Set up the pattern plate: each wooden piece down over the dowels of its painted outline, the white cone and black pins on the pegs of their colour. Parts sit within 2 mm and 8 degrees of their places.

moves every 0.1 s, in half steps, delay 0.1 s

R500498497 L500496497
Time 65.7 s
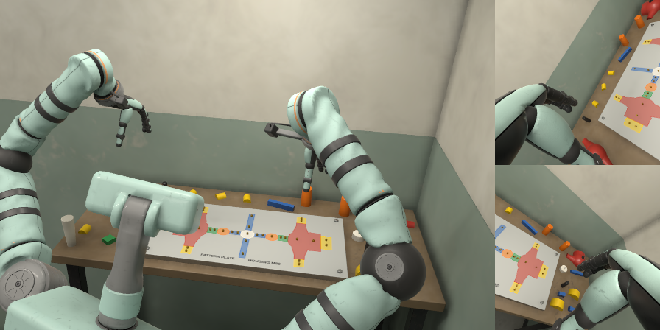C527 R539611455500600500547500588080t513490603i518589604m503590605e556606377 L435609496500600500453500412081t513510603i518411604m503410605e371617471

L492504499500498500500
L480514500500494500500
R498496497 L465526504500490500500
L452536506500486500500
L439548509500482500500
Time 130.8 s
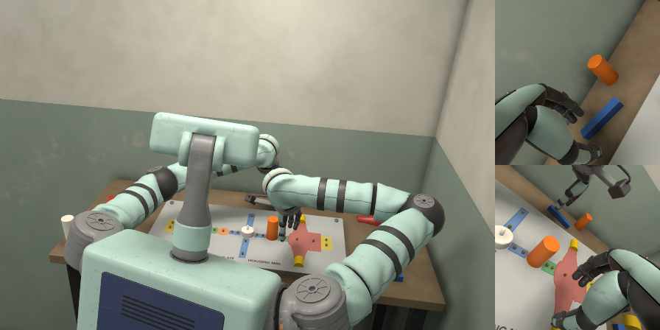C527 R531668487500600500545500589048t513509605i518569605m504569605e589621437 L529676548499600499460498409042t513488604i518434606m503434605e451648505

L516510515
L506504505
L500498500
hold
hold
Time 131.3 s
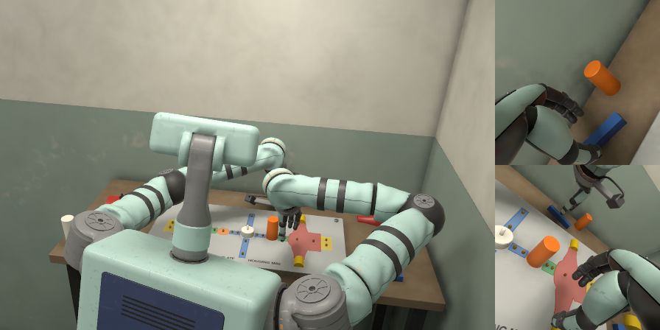C527 R531668487500600500545500589048t513509605i518569605m504569605e589621437 L533678551500600500460500409042t513488604i518434606m503434605e454648503

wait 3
R496496498 L496496498
hold
R497498500
hold
L499498498t500497500i500503500m500502500
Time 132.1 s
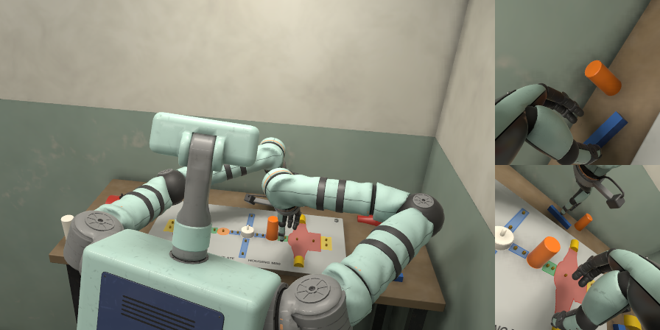C527 R531668487500600500545500589048t513509605i518569605m504569605e589621437 L532678551500600500460500409042t513488604i518434606m503434605e454648504

L499508498500498500500t500495500i500505500m500505500
L499520498t500495500i500506500
L499526498t500495500i500506500m500505500
L499526498t500496500i500506500m500505500
L500520497t500496500i500506500m500505500
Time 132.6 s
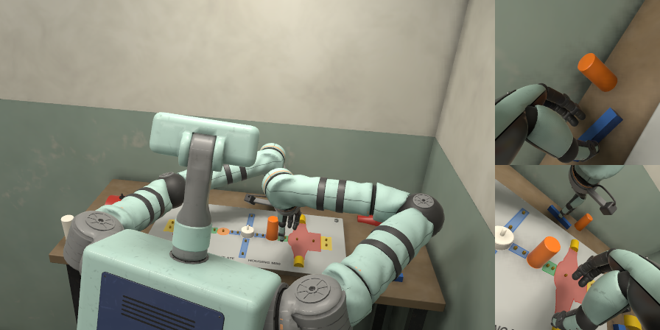C527 R531668487500600500545500589048t513509605i518569605m504569605e589621437 L533684552500600500460500408028t513482605i518442606m504440605e454651503

L499512498t500496500i500506500m500505500
L498508497t500496500i500506500m500505500
L498504497t500495500i500506500m500505500
Lt500495500i500507500m500505500
Lt500495500i500507500m500505500
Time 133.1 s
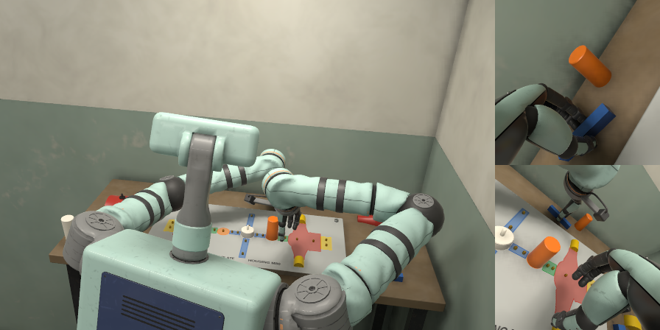C527 R531668487500600500545500589048t513509605i518569605m504569605e589621437 L533687552500600500460500408014t513476605i518450606m504448605e454653503

Lt499500500i500502499m500505500
Lm500505500
Lt500495499i500506499m500500499
Lt501488497i499509498m500500499
Lt502483495i499511496m500502498
